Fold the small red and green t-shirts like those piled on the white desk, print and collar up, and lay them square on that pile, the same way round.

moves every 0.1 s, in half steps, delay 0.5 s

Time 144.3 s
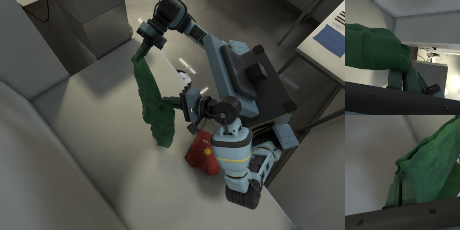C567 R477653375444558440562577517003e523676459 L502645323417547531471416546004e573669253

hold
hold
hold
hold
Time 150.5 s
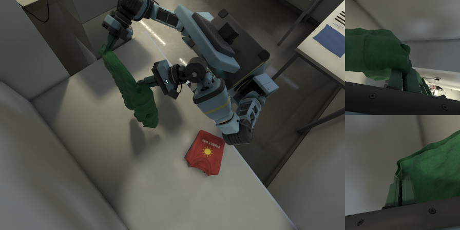C567 R440659384446555436547583531003e474678479 L477652341412547496455420540004e575672307

R452524478505512511500 L443522469494494501500
R456524481505512511500 L447524472493494499500
R459532484502510510500 L452530474495494498500
R472542489501506506500 L467544482
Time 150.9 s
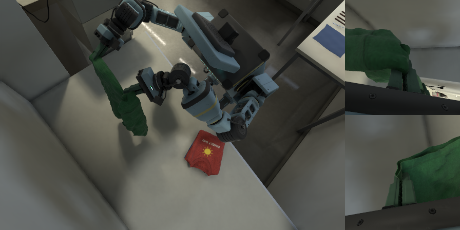C567 R428665379434551445541586529003e474679474 L462657333412547490453422541004e570673311

R488558497 L488560493498498501500
R512554512503500496500 L514556507499498498500
R534544524507500492500 L535546523500500496500
R544536532508500489500e498504534 L548538530501500493500
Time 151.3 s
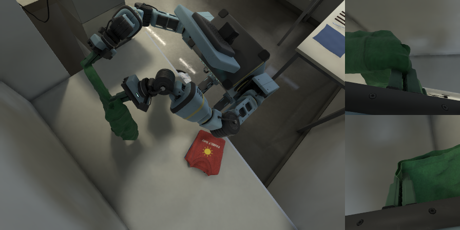C567 R419670375427547451538588529003e473680468 L453662328413547485451424542004e564675316

R544538532508498489500e499502536 L548540530501500493500
R542540533508498489500 L546542531500500491500
R541540531508500489500 L546542531500500491500
R543540530509500487500 L545544530499500489500
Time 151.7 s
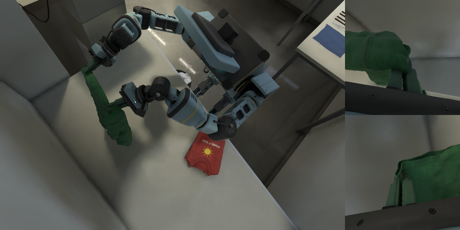C567 R421681376427550453540586531003e472686472 L454673330414548484450424542004e565681312

R543542530509500487500 L544546528498500486500e511502490
R539542530509500487500 L542548529497500484500e508498494
R539542530510500484500 L542548529495500485500e505502496
R541544531510500484500 L542550529495498485500e503504496
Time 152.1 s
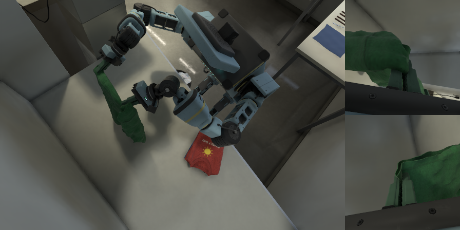C567 R430690383432558455546581536003e471687479 L464682337416552485447426542004e569684307

R541544529511498486500 L542548529496498486500e500500500
R539542530511498486500 L542546529496500486500
R541542531511500486500 L542548529497500484500
R541544531511500486500 L542550529497500484500
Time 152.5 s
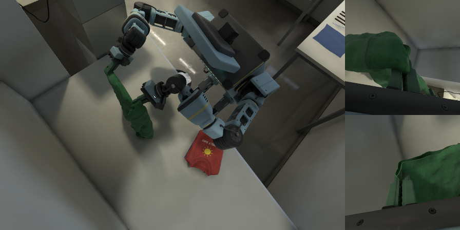C567 R439699390438567459553574541003e471689484 L473692344421560484440433543004e571685305

R541546529510500484500 L540550528497500484500
R541546529510500484500 L540550528499500483500
R539546530510500484500 L540550528500500482500
R539548530510500484500 L540550528501502484500
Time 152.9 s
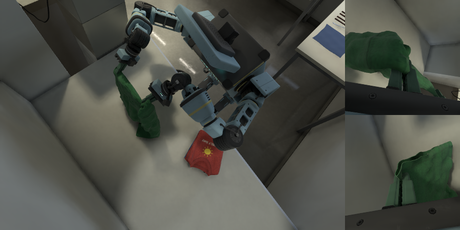C567 R448708396446576464560565547003e472692489 L483703350428567482433440545004e571686305

R538548528510500484500e501506517 L542550527500502482500
R541548529511498486500 L542550527500500482500e490506507
R541544529511498486500 L540550528500500482500
R539546530510500484500 L540550528501502484500
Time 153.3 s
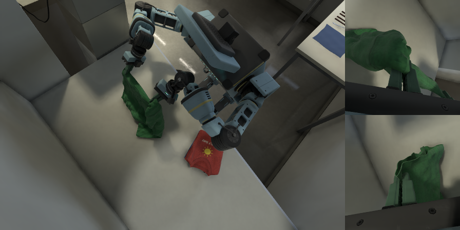C567 R457720403456585471567553552003e472695492 L492715357437576482427450545004e570688305

R539548530512500483500 L542552527500502482500
R541546529512500483500 L542552529500500482500
R539546530510500484500 L541550529499500483500
R539546530510500484500 L540550528499500483500
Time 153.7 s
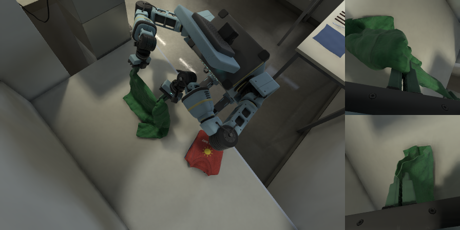C567 R465728408464590476571543556003e473697496 L500725363445582483422457546004e568691306

R541546529511500486500 L540550528501502484500
R541546529511498486500 L542550527501502484500
R541546529510498484500 L542550529500502482500
R539548530508500485500 L541550529500502482500
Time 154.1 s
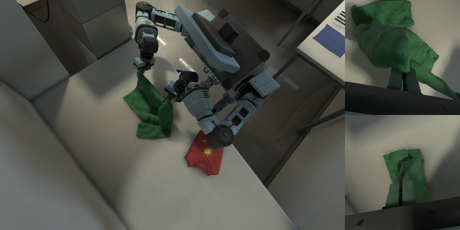C567 R473739415475595483575530559003e473701499 L509736369455588484418467546004e564695308

R538550528508500489500 L538548528503502483500
R536554529506498490500 L539548526504502485500
R535554528506498490500e508516516 L539548526504502485500e488524512
R535554528507498492500 L538548528503504483500
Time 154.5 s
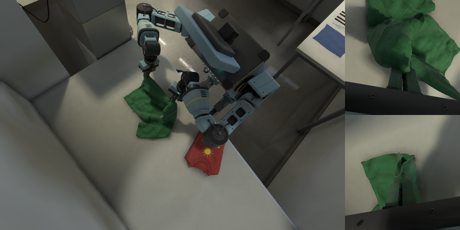C567 R482749421485598490577518561003e474705501 L517747376466593485415476547004e561701311

R535552528507500492500 L537546527504504485500
R532546525506500493500 L534542524505502487500
R528540522504498494500 L530536521503502488500
R521532517504498494500 L523528516502502490500
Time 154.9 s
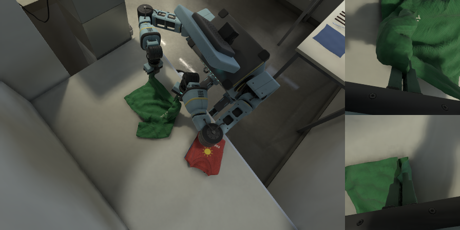C567 R489761427493600495578509562003e475709505 L526758382476596488414484548004e558707314

R514522511 L514520511501502493500
R508510507 L507510506
R502502504
hold
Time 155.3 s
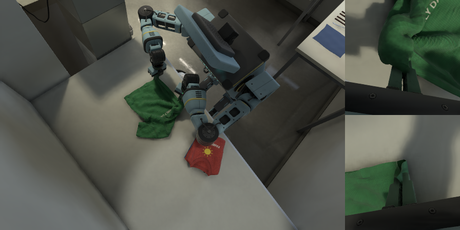C567 R497772432499600499578502563003e476714507 L533768387486599491414492550004e557713317

L500500500
hold
hold
L500500500502500499540
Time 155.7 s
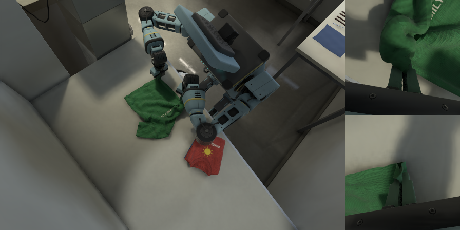C567 R498774433500600499578501563003e477715508 L535770389488599492414493550004e556715318

hold
hold
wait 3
L498498501
L500482500500498500500
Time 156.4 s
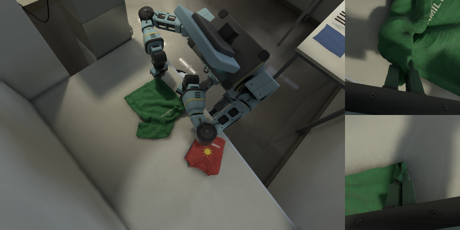C567 R498774433500600499578501563003e477715508 L535770389488599493414493550026e557715317

L499464498500494500504
L499454498501490497500
L500450496503488496500
L500448491504486498500
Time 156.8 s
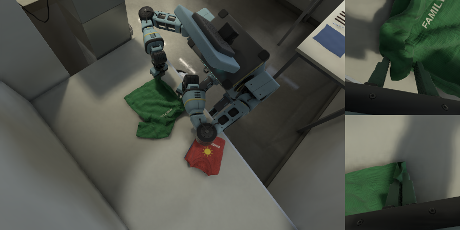C567 R498774433500600500578501563003e477715508 L535770389488599493414493550044e556715317

L500450487504480498506
L499454479503474496500
L496460473503470496504
L496468469504470498500
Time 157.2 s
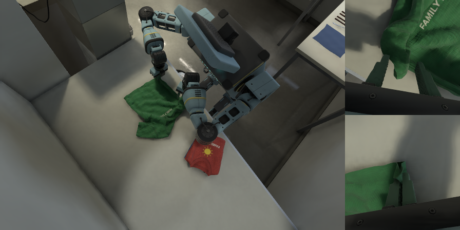C567 R498774433500600500578501563003e477715508 L535762388490599493411494545048e556710317

L496470464504468498503e524480475
L495474462503468496500e527480472
L495476462504470498504e525482479
L495476462502470499500e528472476
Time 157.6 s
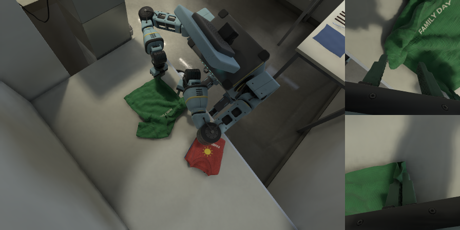C567 R498774433500600500578501563003e477715508 L535751385492600494405494530058e559705314

L497476461503468496503e530460479
L495474462503468496500e530466479
L495474462502468499504
L495476462502468499500
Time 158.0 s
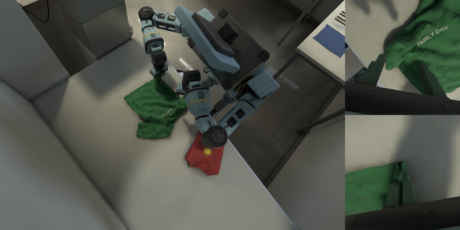C567 R498773433500600500578501563003e477715508 L534744377495600495400495506065e564701308

L495474462504468498504
L496476464504470498500
L495478467504470498500
L494480469502472499500
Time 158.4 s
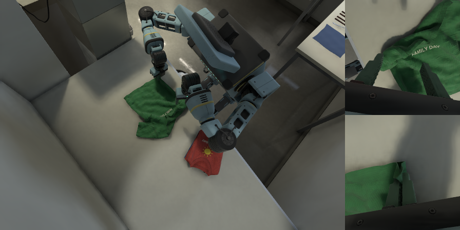C567 R498774433500600500578501563003e477715508 L533739369497600496402497481072e571695303

L496482473501476497504
L498484477501482497500
L499488480502488499500
L499494489500494500500
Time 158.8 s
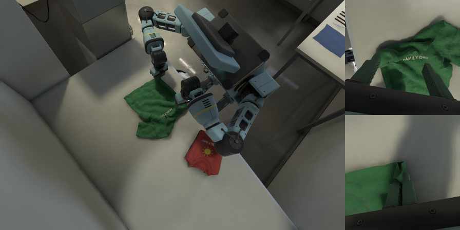C567 R498774433500600500578501563003e477715508 L532733360499600499409498459076e577693299

hold
hold
L500500500500500500500
L500500500
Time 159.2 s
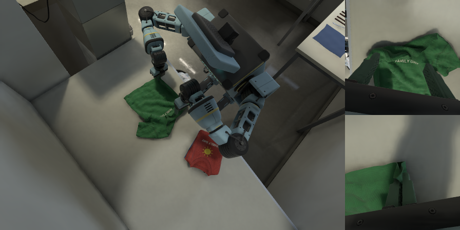C567 R498774433500600500578501563003e477715508 L532729355500600500417500444080e580692297

L499506503500504500500
L496512506500510500497
L496516511500516500500
L494518512500522500497
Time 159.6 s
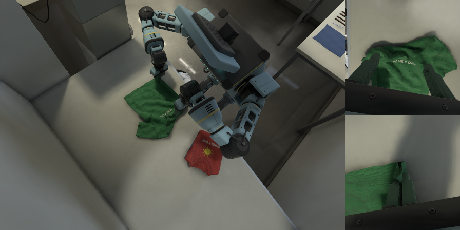C567 R498774433500600500578501563003e477715508 L532729354500600500418500443080e580692297

L493522514500528500500
L492526515500530500500e487510506
L493528517500530500500
L493526517501530502495
L493528517501532502500
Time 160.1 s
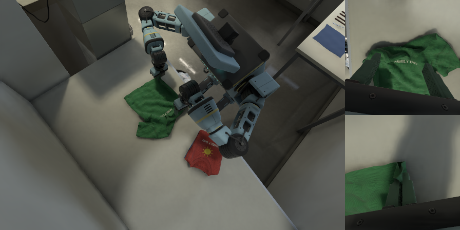C567 R498774433500600500578501563003e477715508 L531732356500600500413500450074e578694298

L493528517500532500497
L493528517500530500500
L493528517500532500500
L493528517500532500500
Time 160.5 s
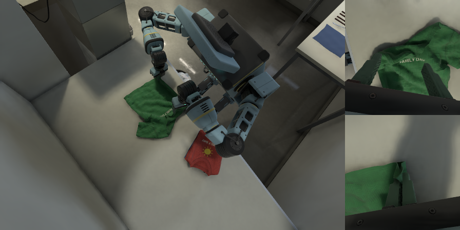C567 R498774433500600500578500563003e477715508 L529737359500600500404500471069e575697300

L492528515501530502495
L493528517501530502500
L493528517500532500497
L493528517500532500500
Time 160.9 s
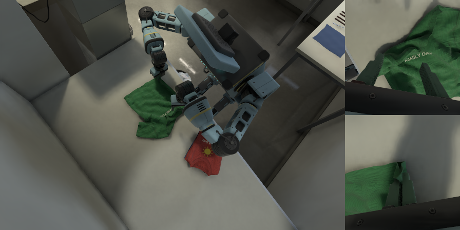C567 R498774433500600500578501563003e477715508 L527744363500600500400500495066e572701302

L493528517498530501500e487508510
L494532516500530500500
L493534514501530502497
L494542512501526502500
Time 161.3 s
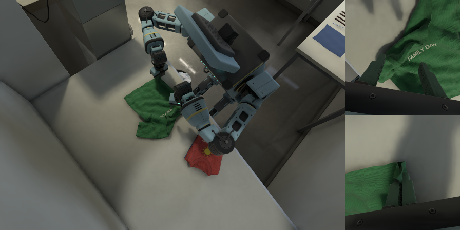C567 R498774433500600500578501563003e477715508 L526750366500600500402500519058e569705304

L495548509500518500500
L498552505500512500500
L499552503
L501546502500502500500
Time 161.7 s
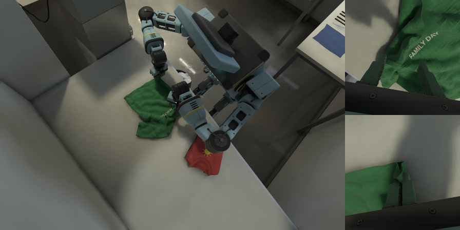C567 R498774433500600500578501563003e477715508 L524757370500600500409500542055e566709306

L500538500500502500500
L500522500
hold
hold
